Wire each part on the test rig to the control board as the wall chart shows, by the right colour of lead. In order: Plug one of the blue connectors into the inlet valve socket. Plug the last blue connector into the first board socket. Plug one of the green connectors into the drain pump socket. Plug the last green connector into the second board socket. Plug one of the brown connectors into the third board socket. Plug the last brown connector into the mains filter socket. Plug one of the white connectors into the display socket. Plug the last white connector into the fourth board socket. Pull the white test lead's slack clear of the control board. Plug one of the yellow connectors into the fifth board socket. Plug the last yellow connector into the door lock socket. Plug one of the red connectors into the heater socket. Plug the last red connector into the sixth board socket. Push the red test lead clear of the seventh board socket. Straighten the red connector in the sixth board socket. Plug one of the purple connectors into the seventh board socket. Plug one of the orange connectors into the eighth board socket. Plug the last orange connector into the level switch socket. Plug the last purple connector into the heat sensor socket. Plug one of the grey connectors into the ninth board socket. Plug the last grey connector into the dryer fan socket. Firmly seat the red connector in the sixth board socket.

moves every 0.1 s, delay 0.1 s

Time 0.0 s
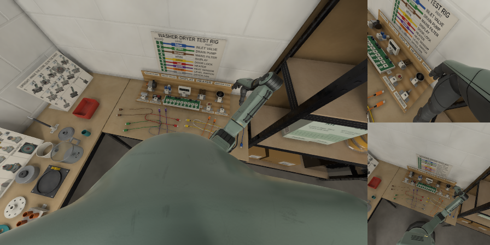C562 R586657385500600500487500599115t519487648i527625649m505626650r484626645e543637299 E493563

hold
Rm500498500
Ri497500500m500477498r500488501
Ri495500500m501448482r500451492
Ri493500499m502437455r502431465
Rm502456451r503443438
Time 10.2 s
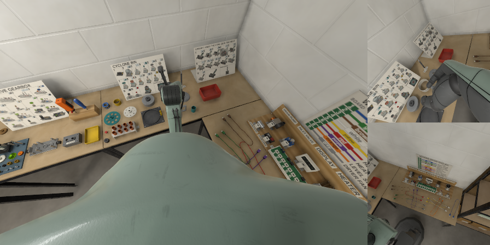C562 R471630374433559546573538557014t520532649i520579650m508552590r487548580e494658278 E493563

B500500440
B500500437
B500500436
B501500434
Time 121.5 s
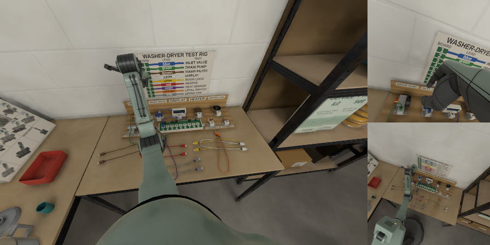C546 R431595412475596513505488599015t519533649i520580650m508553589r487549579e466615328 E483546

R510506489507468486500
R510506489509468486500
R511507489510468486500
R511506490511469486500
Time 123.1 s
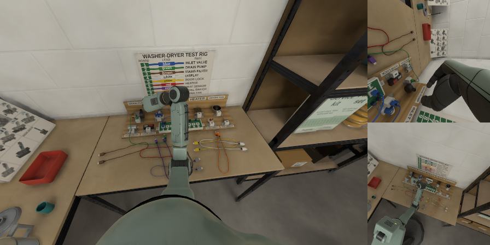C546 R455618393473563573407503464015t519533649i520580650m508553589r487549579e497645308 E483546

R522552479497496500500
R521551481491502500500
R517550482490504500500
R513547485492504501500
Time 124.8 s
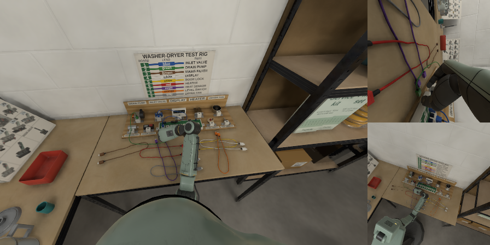C546 R466664381472570566408498462015t519533649i520580650m508553589r487549579e500659283 E483546

R499514502
R500509502
R500505501
Ri500499500
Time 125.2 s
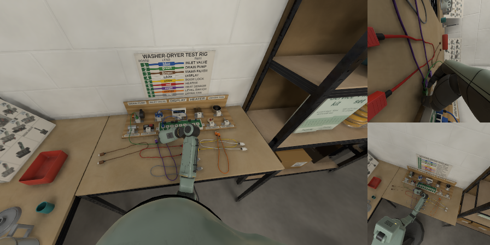C546 R466668382472570566408498462015t519533649i520580650m508553589r487549579e500660282 E483546

hold
Rt501502500i500498500
Rt501504499i500497499
Rt501510498i501491498m500500497r500500498
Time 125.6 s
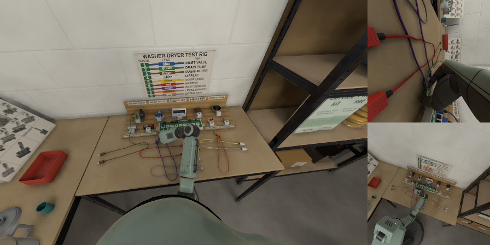C546 R466668382472570566408498462013t519534649i520579650m508553589r487549579e500660282 E483546

Rt501510498i501491498m500500496r500500496
Rt501508498i501492498m500500496
R500500500t501507498i501493498m500500496r500500497
Rt501505499i501494499m500500496r500500497
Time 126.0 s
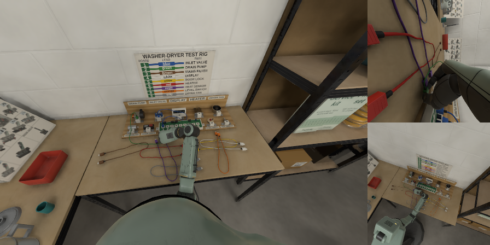C546 R466668382472570566408498462002t520542647i521573649m508553584r487549575e500660282 E483546

Rt501506499i501493499m500500496r500500497
Ri501493498m500500496r500501497
Rt500508498i501492498m500500496r500501497
Rm500500497r500501497
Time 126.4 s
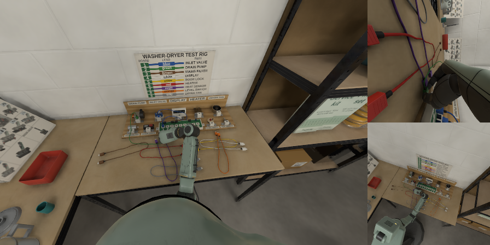C546 R466668382472570566408498462002t520542648i521572649m508553579r487549571e500660282 E483546

Rm500501497r500501497
Rt501506498i501494498
Rt500502499i500498499m500500501r500500501
Rt500499500i500501500r500499502
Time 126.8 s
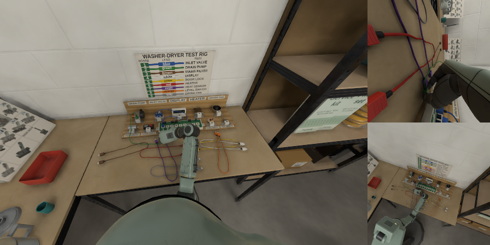C546 R466668382472570566408498462003t519541647i521573649m508554577r487550569e500660282 E483546

hold
Rt500499500i500501500
Rt500499500i500501500
hold
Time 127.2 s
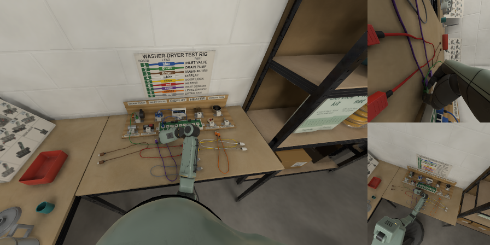C546 R466668382472570566408498462005t519540648i521574649m508553578r487549570e500660282 E483546

hold
hold
R500499499
R501498498
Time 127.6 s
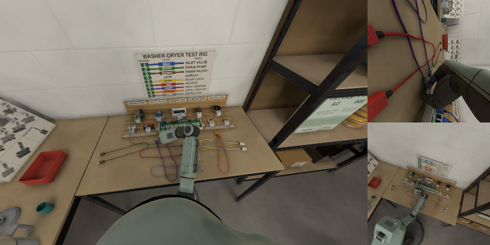C546 R466668382472570566408498462005t519539648i521574649m508553578r487549570e500660281 E483546

R501499498
R501501498
R501502499
hold
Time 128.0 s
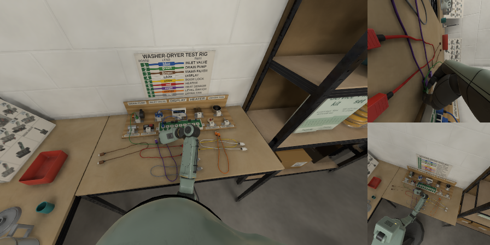C546 R466668381472570566408498462006t519539648i521575649m508553578r487549570e500660281 E483546

hold
Rt500498501i499501501m500499511r500499509
Rt500502501i500498501
hold
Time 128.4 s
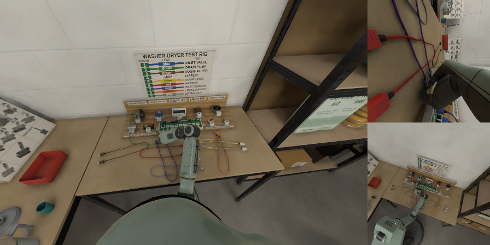C546 R466668381472570566408498462006t519539648i521575650m508552587r487548578e500660281 E483546

Rt500504500i500495500r500500502
Rt500505500i501494500
Rt501503499i501495498
Rt502513496i503486495m500500498r500501498
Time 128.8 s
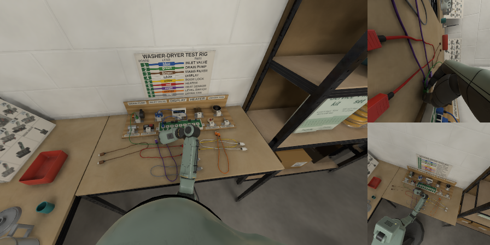C546 R466668381471570566408498462003t519541649i521573651m508552589r487548579e500660281 E483546

Rt503522492i504478491m500500496r500500496
Rt502524491i504475490
Ri504475490m500500496r500500497
Rt503523491m500500496r500500497
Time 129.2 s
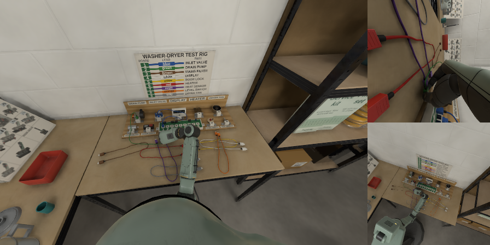C546 R466668381471570566408498462000t519543648i521572650m508553585r487548575e500660281 E483546

Rm500500496r500500497
Rm500500496r500501497
Rm500500496r500501497
hold
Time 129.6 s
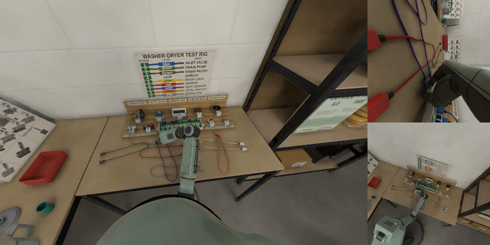C546 R466668381472570566408498462000t519543648i521572650m508553579r487549571e500660281 E483546

Rm500501497r500501497
hold
hold
Rm500500499r500502499
hold
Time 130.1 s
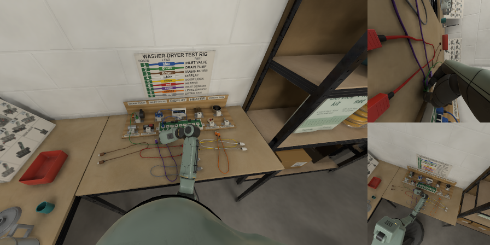C546 R466668381472570566408498462000t519543648i521572650m509554576r487552568e500660281 E483546

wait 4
R500487500
R500472500
R499457500t503520493i504477492
R496448499t503518494i503480493
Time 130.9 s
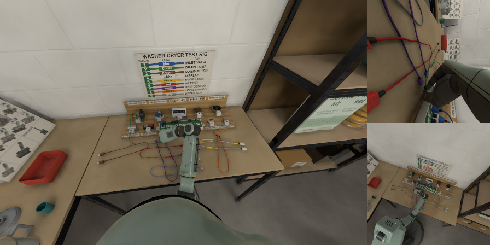C546 R466660381472570566407498462000t519543648i521572650m509554576r487552568e500658285 E483546

R486452494501501500500t503515495i503482494r500500499
R477462489500504499500t503518494i503480493
R479479490492513499500t503521492i504477491
R487494493483524500500t503523491i504475490
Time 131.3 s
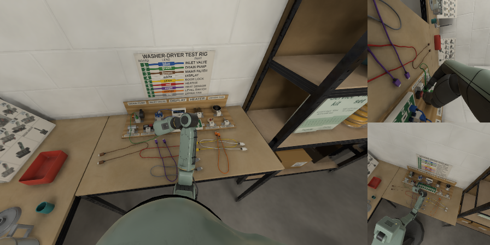C546 R460641378476571567405499467001t519543648i521572650m509554576r487552567e497656291 E483546

R495502497479529503500
R500505498480530504500
R502506499482531505500
R502506500483532505500
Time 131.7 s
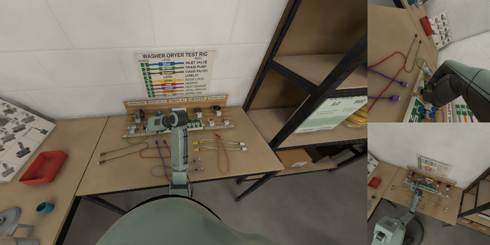C546 R459643376499588547401492512000t519543648i521572650m509554576r487552567e493655291 E483546

R503506500484532506500
R504505501486533507500
R504504502488533508500
R504504503489534508500
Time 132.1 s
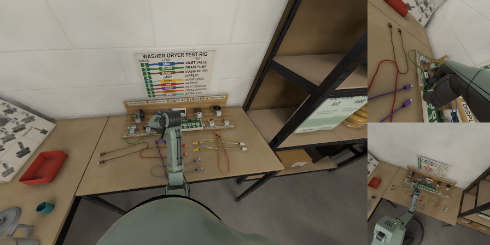C546 R461646375507597523421492560000t519543648i521572650m509554576r487552567e490656291 E483546

R504503504490534509500
R504502505492534509500
R505501506494535509500
R506500506496535509500
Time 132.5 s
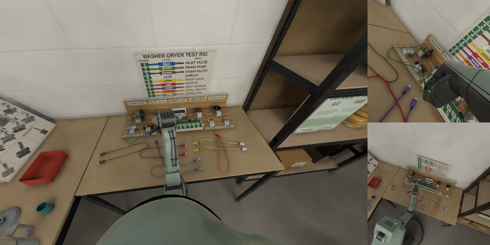C546 R463647376500600506463495593000t519543648i521572650m509554576r487552567e487656290 E483546

R507499506498535510500
R507499506499535510500
R508498507501535511500
R509497507502534511500
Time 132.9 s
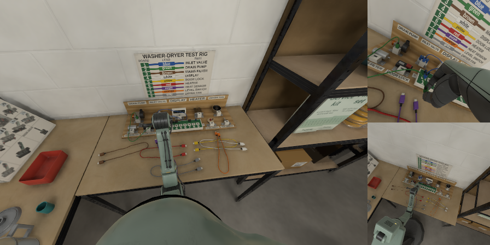C546 R465647379487599506517497599000t519543648i521572650m509554576r487552567e485656289 E483546

R510496507504534510500
R510496506506535510500
R511495505507534510500
R512495505508534510500
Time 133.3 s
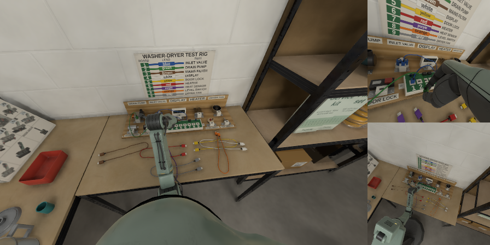C546 R470645383477595523565497576000t519543648i521572650m509554576r487552567e482656288 E483546

R512495505510534510500
R511495504512533509500
R508497501514532508500
R503501500514531507500
